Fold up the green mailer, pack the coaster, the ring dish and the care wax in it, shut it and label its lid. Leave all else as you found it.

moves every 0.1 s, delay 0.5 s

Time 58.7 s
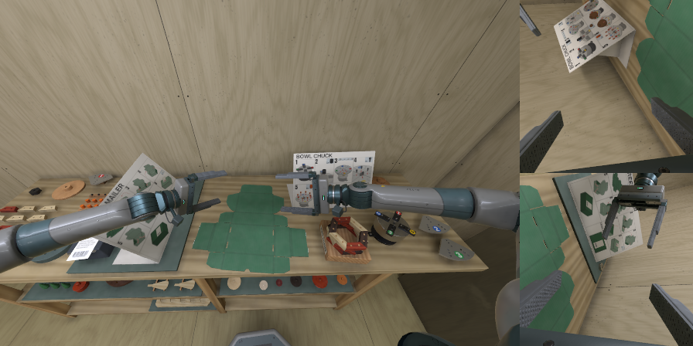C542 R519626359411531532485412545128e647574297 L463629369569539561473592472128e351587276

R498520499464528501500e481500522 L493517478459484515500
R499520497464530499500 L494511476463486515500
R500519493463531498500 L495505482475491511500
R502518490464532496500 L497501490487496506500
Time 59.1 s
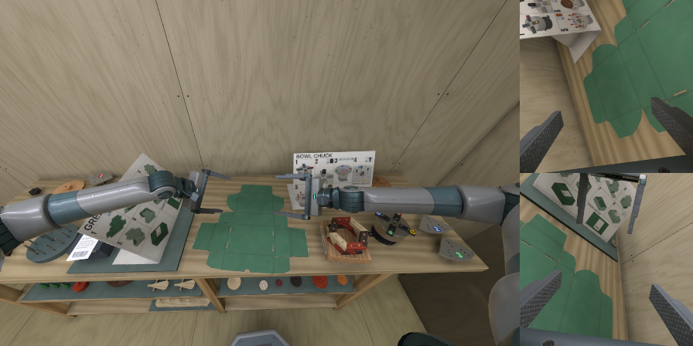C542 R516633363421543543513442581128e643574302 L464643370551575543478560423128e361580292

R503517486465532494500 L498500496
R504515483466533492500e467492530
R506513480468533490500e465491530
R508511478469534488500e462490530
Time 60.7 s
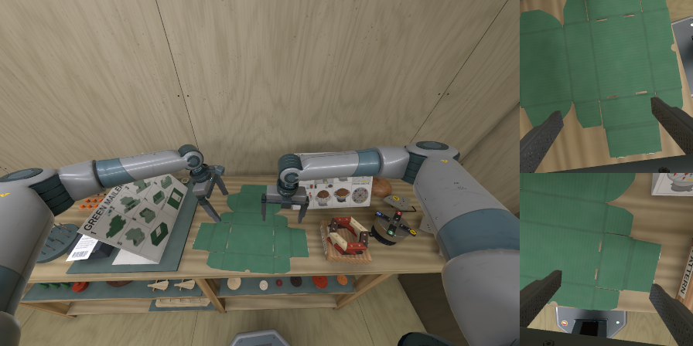C542 R523651345500600500600500493128e606569333 L461651362526597498493500400128e378572310

hold
hold
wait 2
R504516513500500501460 L505519506500500498460
R507533527500500502460e500516497 L510539513500500497460
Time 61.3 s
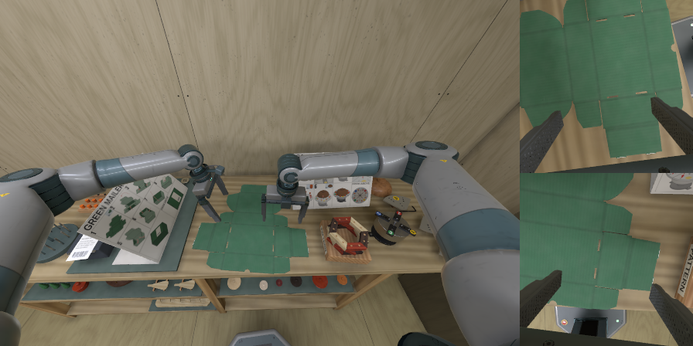C542 R523651345500600500600500493128e606569333 L461651362526597498493500400128e378572310

R509547537500500502460e500522496 L514556518500500496460
R509550541501500503487e495524497 L515558520500500496464
R509551541e493526497 L515558519500500496500
R509549538501500503500e490526498 L514556518500500496500
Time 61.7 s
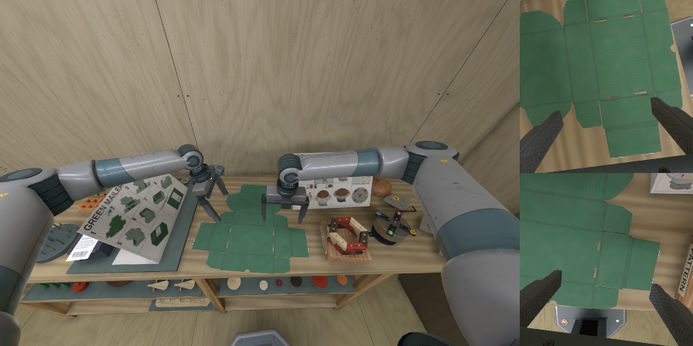C542 R523651345500600500600500493128e606569333 L461651362526597498493500400128e378572310

R507546531e489525498 L511551514
R504542523e487523499 L508544511501500498500
R501538513 L505536506
R500532505 L502529502
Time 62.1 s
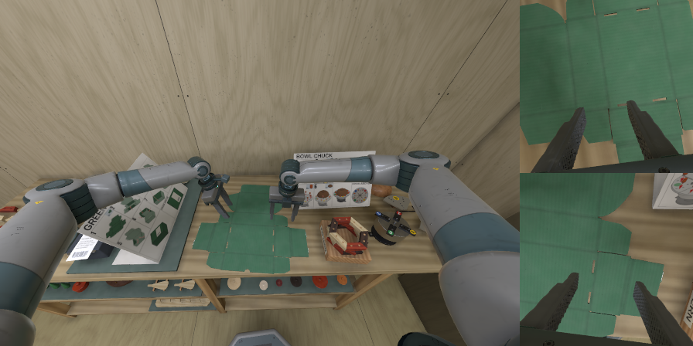C542 R526667357497600499600503493080e605576332 L466670368530595497493499400060e384582312

R499521500 L500518500
L500508499
hold
hold
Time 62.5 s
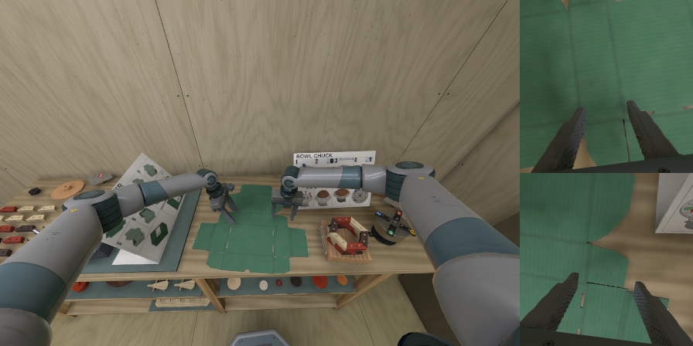C542 R528683368495600499600505493080e602584331 L470687373534594497492499400060e394594313

hold
hold
hold
hold
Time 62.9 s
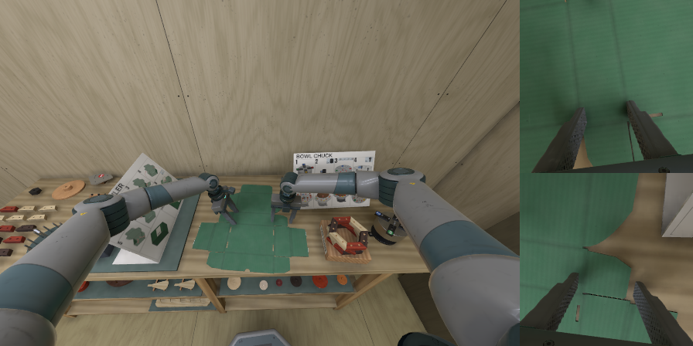C542 R528690370495600500600505493080e599589331 L470691375534594497492500400059e398598314

R500499501
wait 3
R498503500
R497507500
R493507500
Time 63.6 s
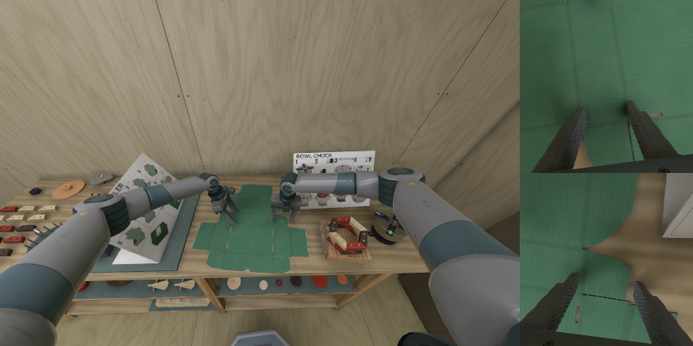C542 R528690370495600500600505493080e599589331 L470691375534594497492500400059e398598314

R490504500
R491501500
R495499500
R496495499
R495490499
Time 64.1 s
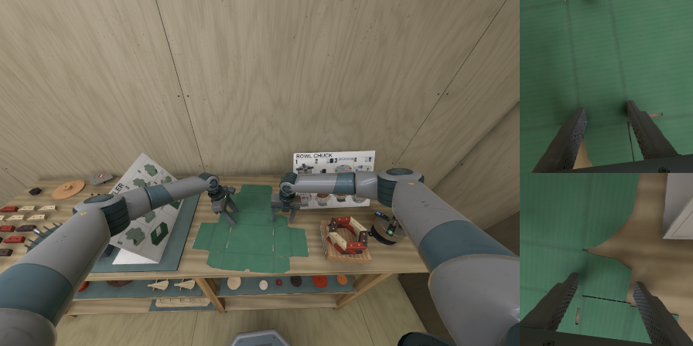C542 R527691370495600500600505493080e598590331 L470691375534594497492500400059e398598314

R494486500
R492483500
R489480500
R486478500e496489505
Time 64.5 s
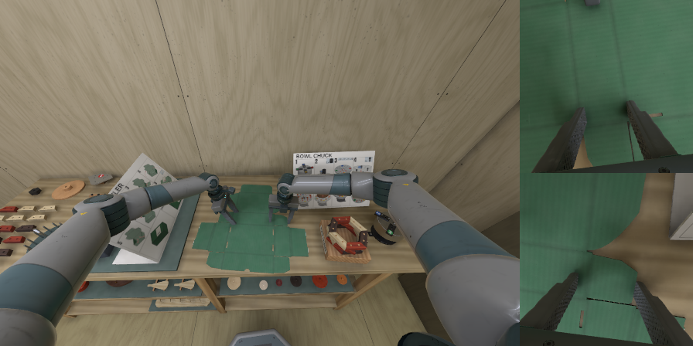C542 R525692370496600500600504493082e596591332 L470691375534594497492500400059e397598314

R481478501e492489506
R476480501500500502500e488491507
R472484501e483494508
R471487501
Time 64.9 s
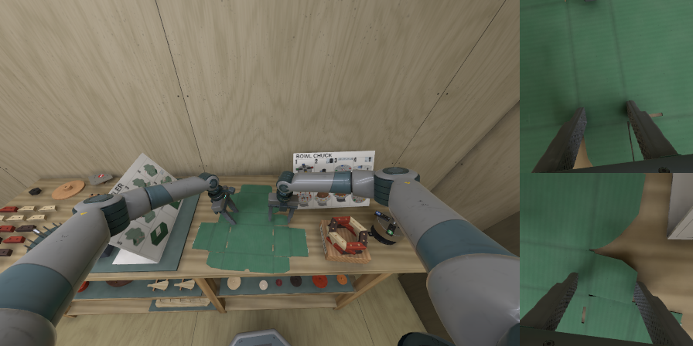C542 R525689370496600500600503493082e596589333 L470691375534594497492500400059e397598314

R470492502
R468497502
R469505502
R470512501
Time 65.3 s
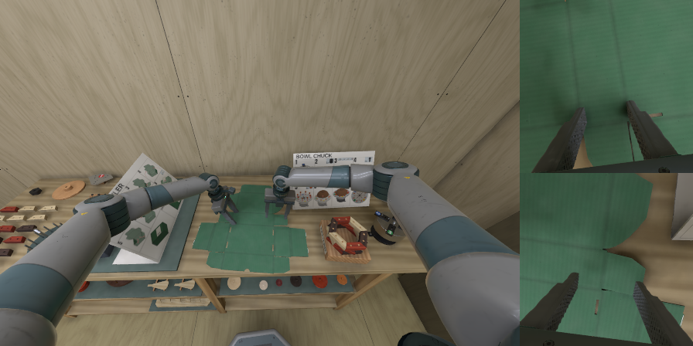C542 R520682371496600500600504493080e594586335 L470692375534594497492500400059e398598314

R474518502
R479522501
R485523501
R490521501
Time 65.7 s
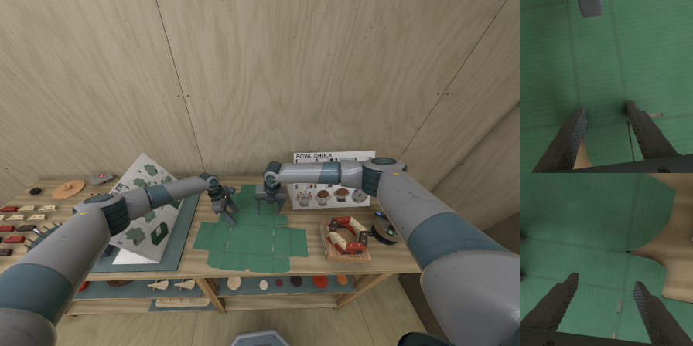C542 R509678371495600500600505493080e586585337 L470691375534594497492500400059e398598314

R494514500
R498507498
R499500488e502498500
R499498476
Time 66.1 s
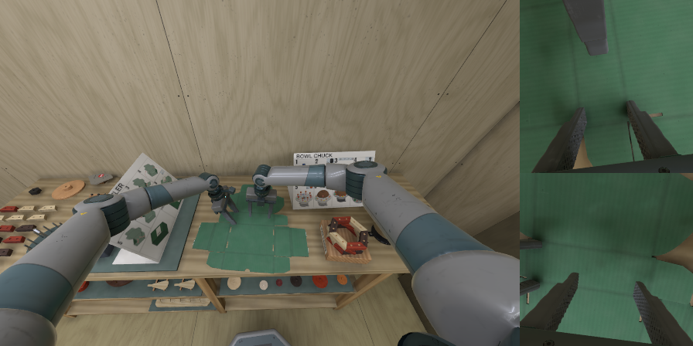C542 R500684372495600500600505493080e576589338 L470691375534594497492500400059e398598314

R498497468
R499497466499500500500 L500505496
R501498473493500500500 L499491488
R504500481486500500500 L498476476500499502500e478485496
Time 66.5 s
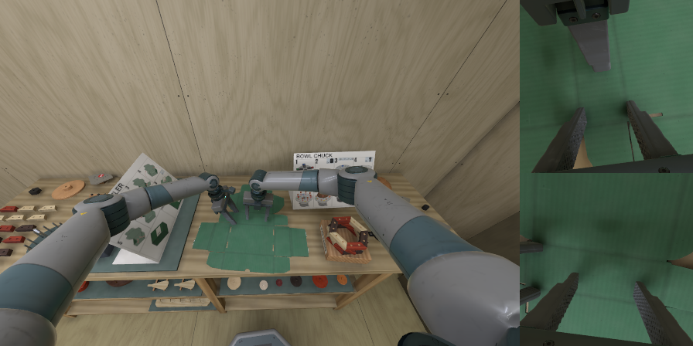C542 R497689372495600500600505493080e573593337 L470691375534594497492500400059e398598314

R506500486480500499500 L497472460501500504500e470478494
R507499486478499500500 L496477446501500507500
R507499486478499500500 L496488436500500509500
R508499488479499500500 L496493433500500510500
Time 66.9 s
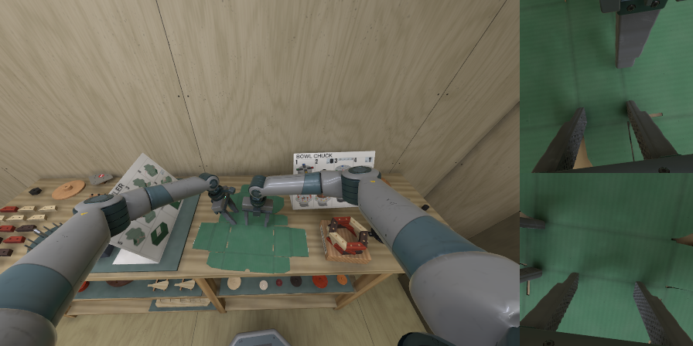C542 R496689363495600500600505493080e576593337 L470692375534594497492500400059e398598314

R507499489479499499500 L498495434500500510500
R506500490480500499500 L501497436501500510500
R505504492486500500500 L508500439502500510500
R503509495493500500500 L517504443503500511500
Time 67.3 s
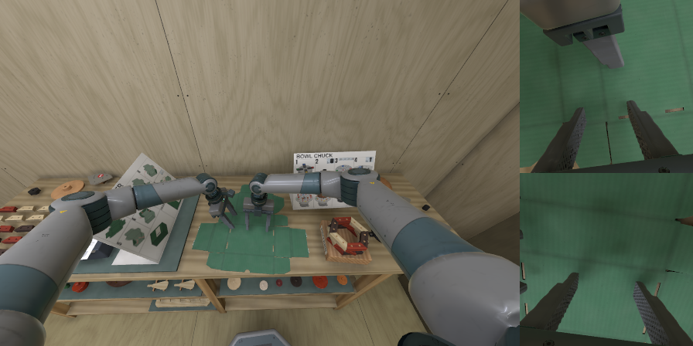C542 R498689356496598480600503492080e574594335 L469685362530595498493501400060e388592311

R502513496 L528508449504500511500e535516515
R501514496 L533512457505500511500
R501513497 L528518470504500508500
L518523484502500505500
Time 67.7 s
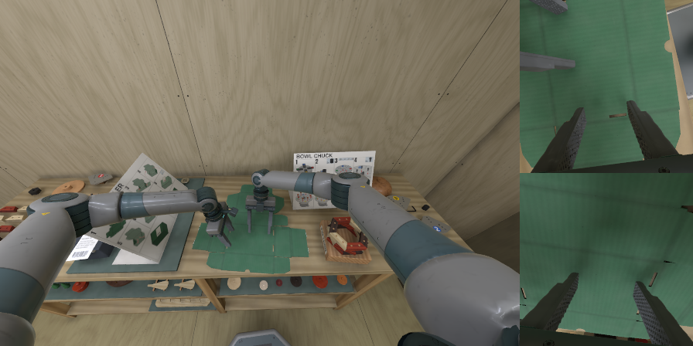C542 R501689353496590456600500493080e567598335 L468683340518598500493501400060e382590308

L508521497
L503515503500500501500
L501507509
L501502511
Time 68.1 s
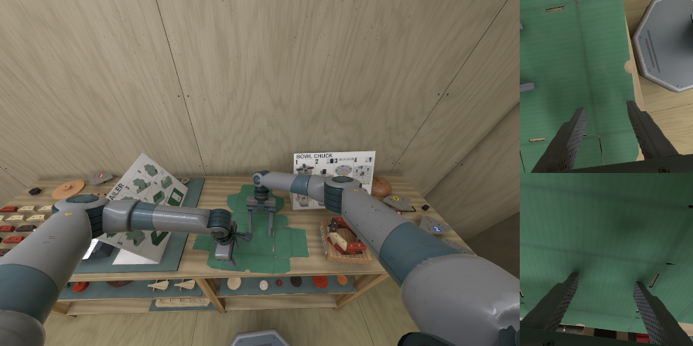C542 R501691352496586450600500492080e563600334 L476685323505600505493505400060e391595312

L501501511
hold
L500497507
L500493507
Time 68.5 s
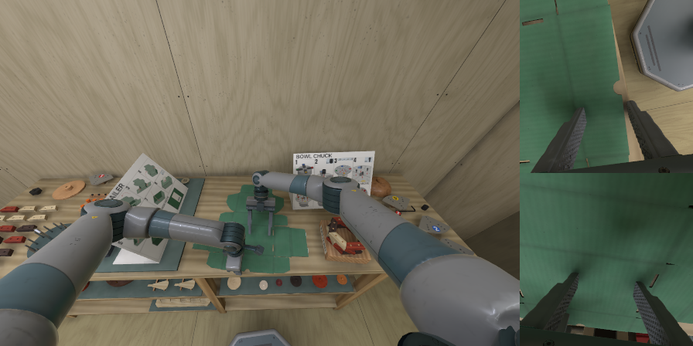C542 R501691353496586450600500492080e562601335 L481692320501600507493507401060e399601313

L500488508
L501484508
L501482510
L501481512
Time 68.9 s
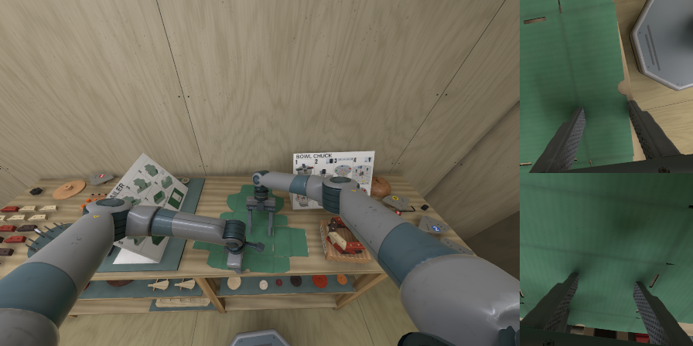C542 R501691354496586450600500492080e562601336 L481693321500600505493505400063e400601314

L502479515
L502480514
L501489498
L499500485
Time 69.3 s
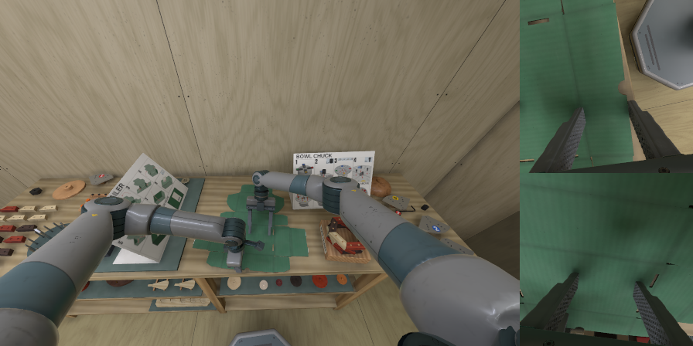C542 R501691354496586450600500492080e562601335 L481690322500600505493505400063e399600315

L498513480
L498522483
L499524491
L500522499e503509497
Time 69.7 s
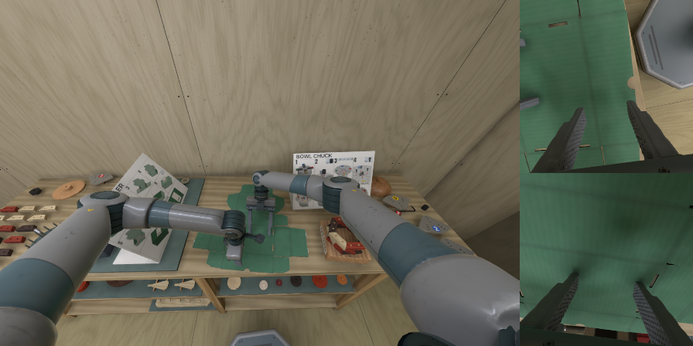C542 R501691353496586450600500492080e562601335 L481684325501600507493507400060e399596316

L501514506
L501506511
L501496511
L501490508
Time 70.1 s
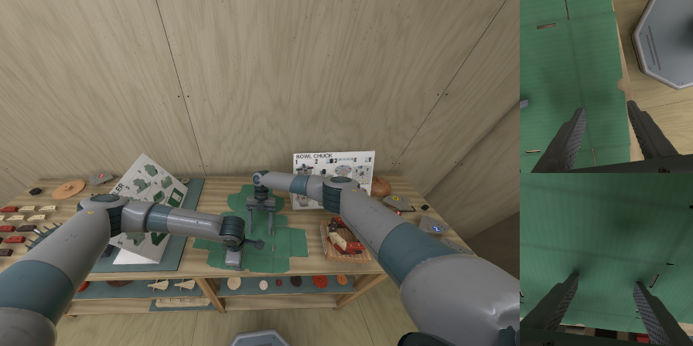C542 R501691353496586450600500492080e562601335 L481686320501600507493507401060e398599314

L501485510
L500482511
L498481509
L494480511
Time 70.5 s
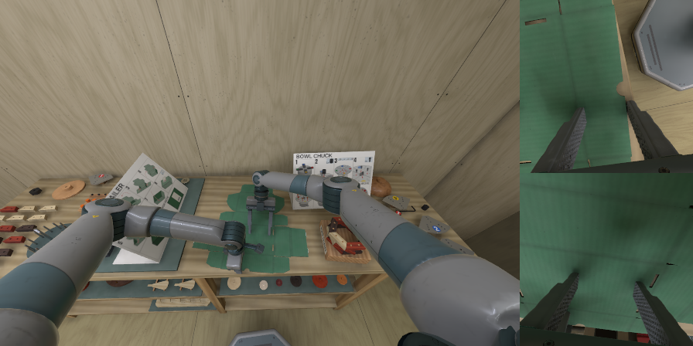C542 R501691353496586450600500492080e562601335 L481692321501600507493507400062e399600314

L490481514
L487484517
L486492519
L487503517
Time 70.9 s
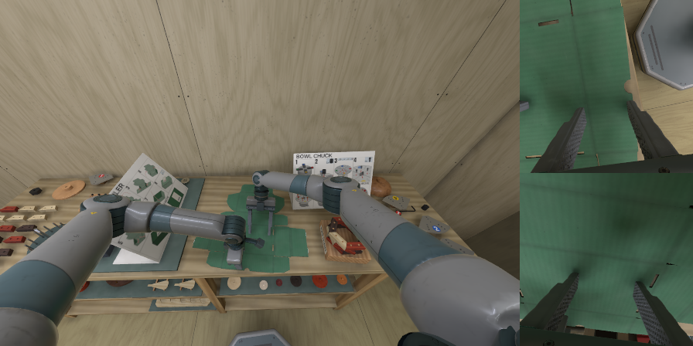C542 R501691353496586450600500492080e562601335 L481688324501600507493507401060e399598315

L491514511
L495521504499500500500
L499526497496500500500
L500526494493500500500
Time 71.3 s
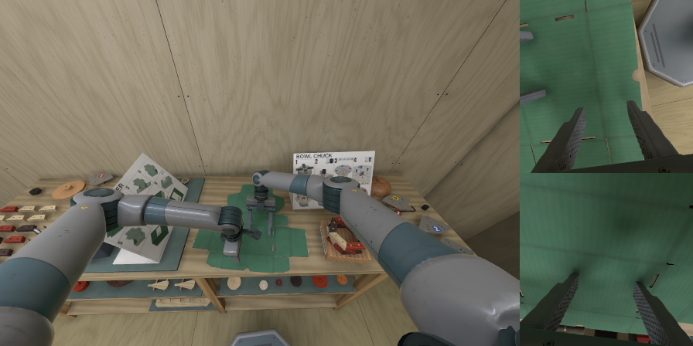C542 R501691353496586450600500492080e562601335 L478682329501600507493507401060e396593316

L500519495
hold
hold
hold
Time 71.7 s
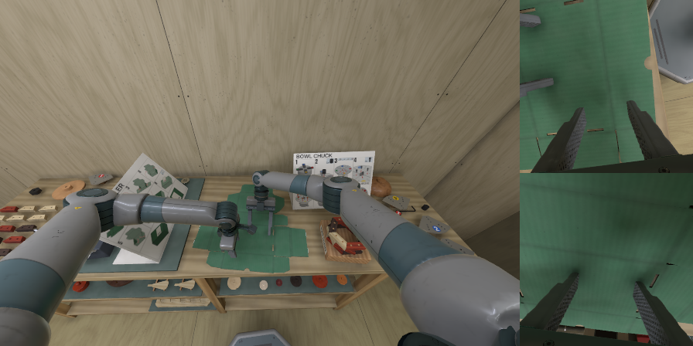C542 R501691353496586450600500492080e562601335 L474685333501600507493507400060e394593315

hold
hold
L500500501
L501500502
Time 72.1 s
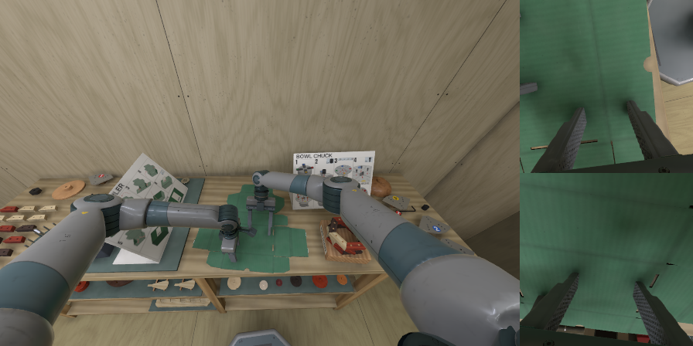C542 R501691353496586450600500492080e562601335 L474692331501600500493500400060e396597314

hold
hold
L500500500
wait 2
R503494496e507493503 L500484504
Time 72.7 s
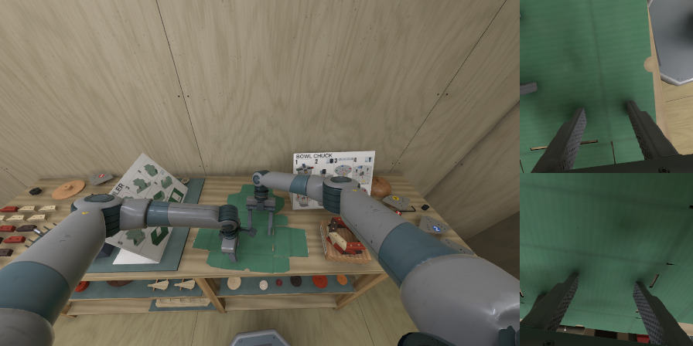C542 R501691353496586450600500492080e562601335 L475692332501600501493501400060e396597314

R505478498503499500500 L499470512499500498500
R514471504508500500500 L497470529499500494500e488477504
R524474513513500501500 L496484543499500490500
R532485517517501501500 L495495554499500487500
R536493521519500501500 L495500559499500486500
R537496523520501501500 L494501561500500486500
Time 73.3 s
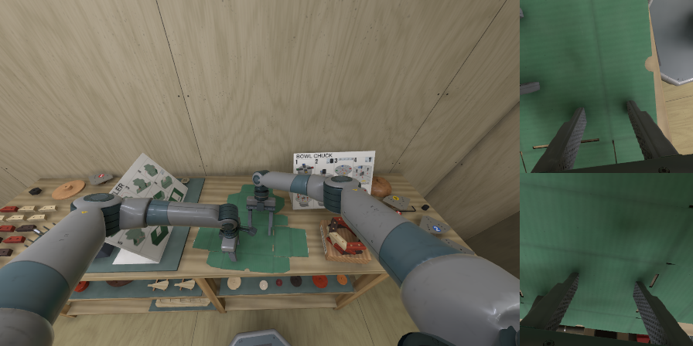C542 R501690352496586450600500492080e563600335 L475689332501600500493501400060e396596313

R537497524520501500500 L494503559500500486500
R536497524520501500500e540486492 L495505553500500487500
R533499521519500500500 L495508544500500489500
R527505517515500501500 L497513531501500492500
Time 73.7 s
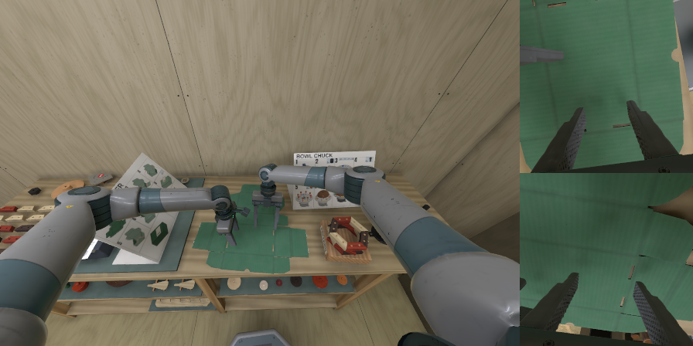C542 R511682357496594467600502492080e582591336 L473684350515599498492499400060e391590313

R518512511510500501500 L498518519501500495500
R509520505 L499522509e515513501
R503525502 L500523503
R500524500501500499500 L500517499
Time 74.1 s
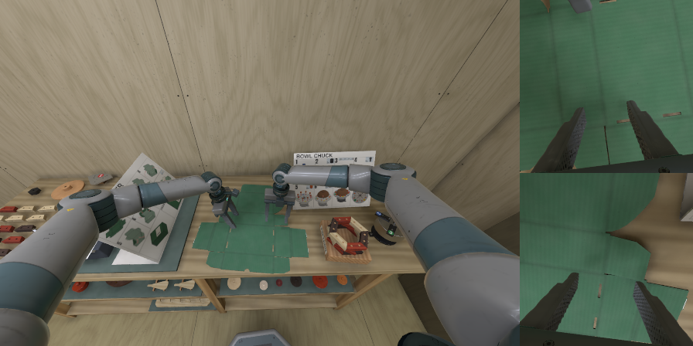C542 R522682365495599488600504492080e594587333 L471685367529596497492499400060e393593313

R499519499 L499513498
R500512500
hold
hold
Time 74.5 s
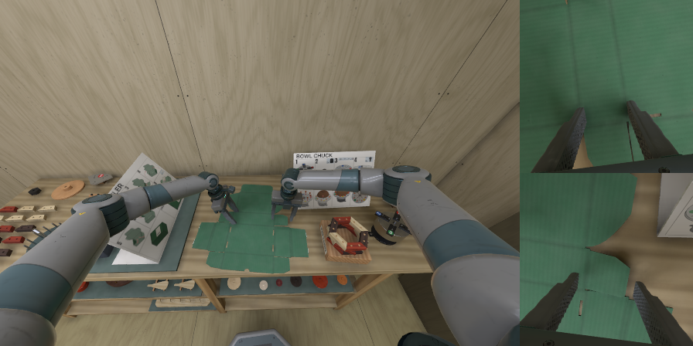C542 R528688369494600500600506492080e601588330 L470691375535594497492500400060e398598314

R496502501
R493502502
R490501502
R489501502
